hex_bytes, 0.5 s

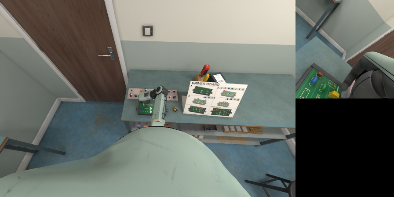R -35 870 515, -4 98 18, -98 -8 17, 8, tips 19 36 149, 21 73 150, 8 52 89, -14 49 79. Base. Camera 936, 0 84 54, 100 0 0

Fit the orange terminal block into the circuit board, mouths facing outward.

5DE89280090884DD17F7D7FF811802800800800800800800800800800800800800
